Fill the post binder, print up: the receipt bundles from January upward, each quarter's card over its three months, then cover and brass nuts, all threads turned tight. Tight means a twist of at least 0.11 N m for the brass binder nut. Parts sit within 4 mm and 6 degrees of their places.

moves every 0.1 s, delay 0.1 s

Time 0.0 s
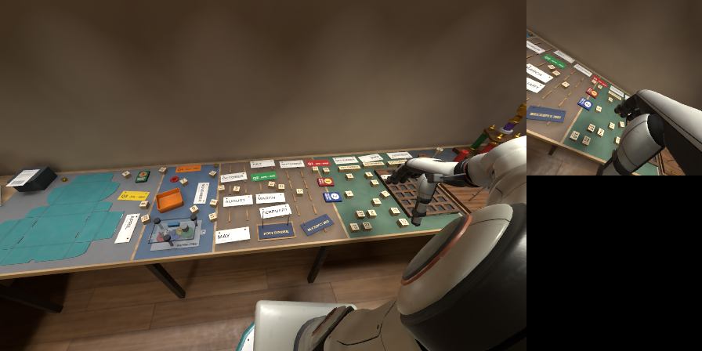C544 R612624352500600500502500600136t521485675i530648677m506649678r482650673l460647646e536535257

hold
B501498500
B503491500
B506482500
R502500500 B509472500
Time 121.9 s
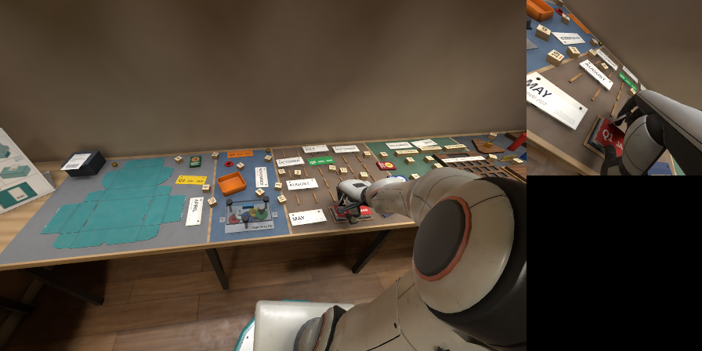C544 R581663369514599504490497599031t522531659i523602662m509564589r486561580l469559573e542535263

R500489499i500502501m500498509r500499505l500498505
R500482500500500501500i500501500m500497511r500498505l500498504
R500473500500500502500t500499500i500501500m500499510r500498509l501498507
R501467500499500503500t502499500m500500507r500498507l501500505
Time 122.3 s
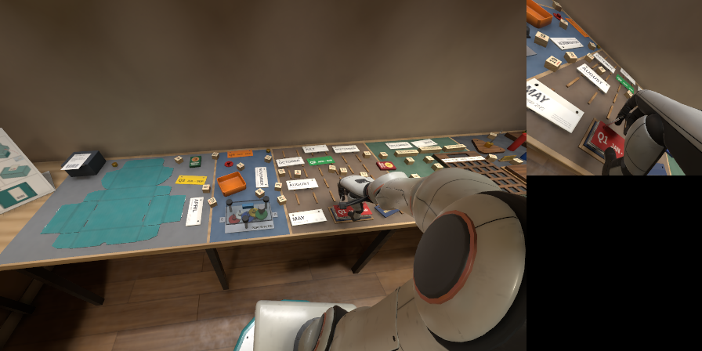C544 R581655369512599505490497599033t520529662i522604663m509561601r486558586l469557578e539535258

R502467500498500506500i500501500r500499507
R503468500497500508500r500500503l501500502
R502475500497500508500m500500501r500500503l501499503
R500481501497500506500l500499502
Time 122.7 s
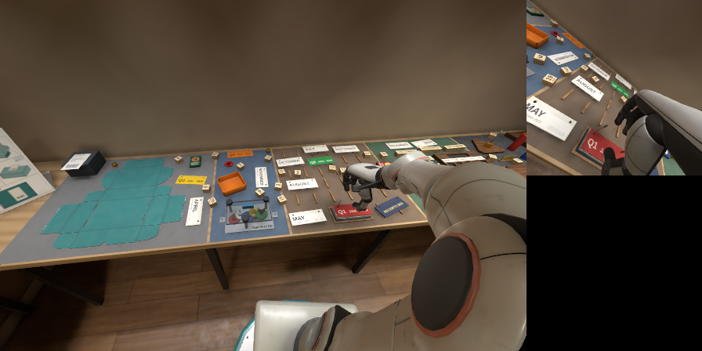C544 R582642369503600502490499599034t521528662i522605663m509561605r486557593l470556583e537535256

R493484501498498503500l500499502
R485485502500495501500
R470490504500490500500
R457496505500487500500
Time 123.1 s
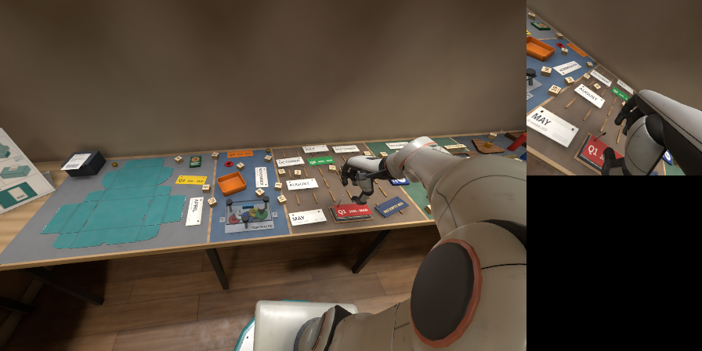C544 R574636370500600500482500598034t522528662i522605663m509561605r486557594l469555585e537536254

R450499505500485501500
R449499505500484501500
R447500506500483501500
R446500507500483501500
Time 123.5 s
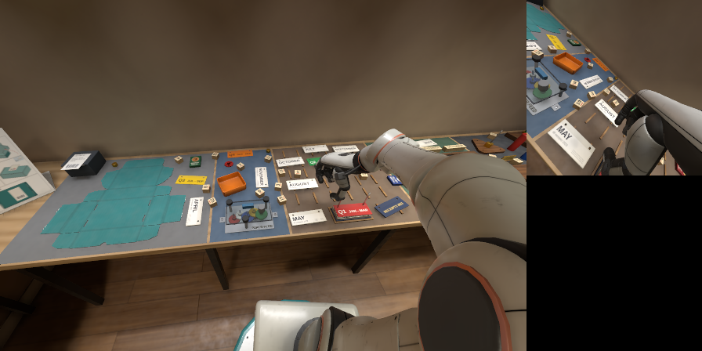C544 R551635373501600500459501591034t522528662i522605663m509561605r486557594l469555585e538536253

R447500506500484502500
R448500506501484502500
R446500506501483502500
R447500506500484502500
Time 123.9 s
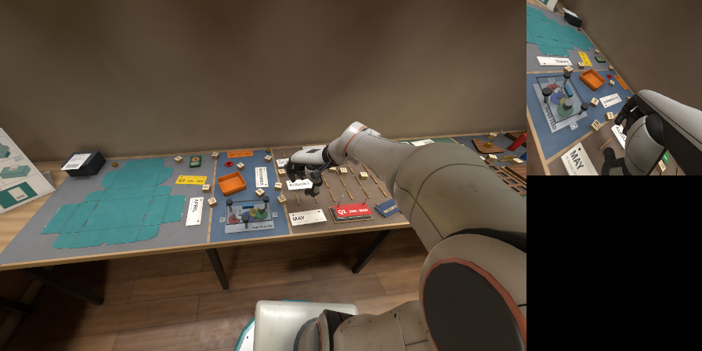C544 R528636376501600500437501578034t522528662i522605663m509561605r486557594l469555585e540535256

R447500506500484502500
R447500506501484502500
R446500506501484502500
R448500506500484502500
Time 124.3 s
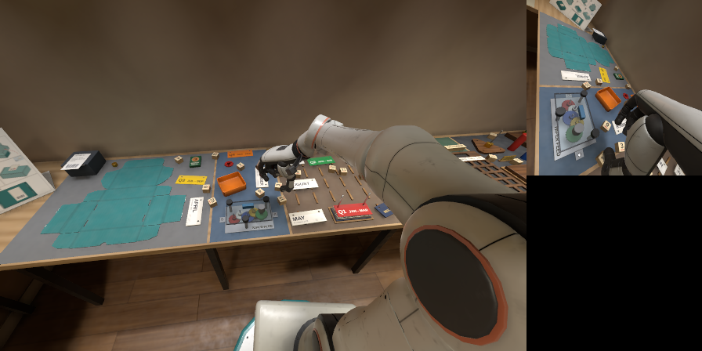C544 R504636378501600500420501560034t522528662i522605663m509561605r486557594l469555585e540536265

R448500506500484502500
R446500506500483502500
R448500507501484502500
R448500507501484502500
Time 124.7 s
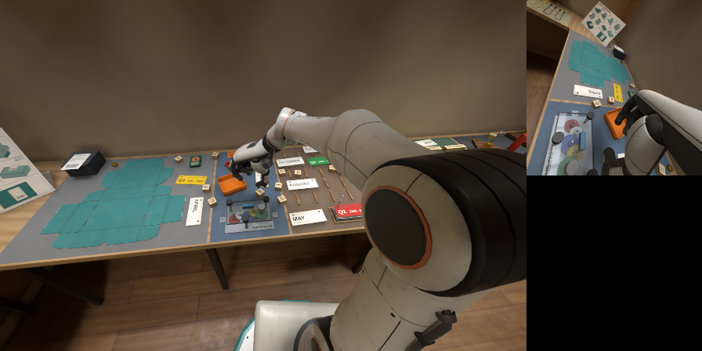C544 R481636381501600500408501538034t522528662i522605663m509561605r486557594l469555585e536537278

R447499506500484502500
R446499506500484502500
R448500506501484502500
R447500507501484502500
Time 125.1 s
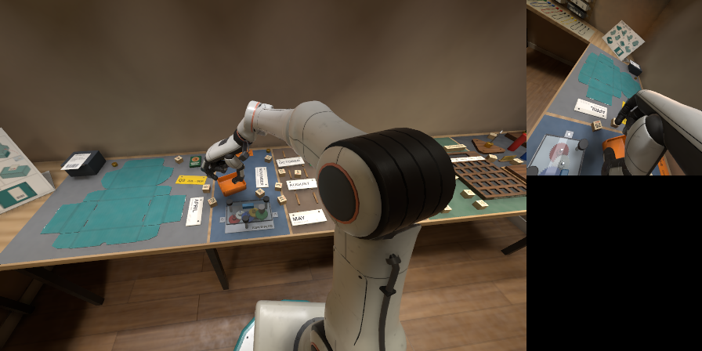C544 R457636383501600500401501514034t522528662i522605663m509561605r486557594l469555585e528542291

R447500507500484501500
R451504506500485501500
R459516505501487502500
R471526503501491502500
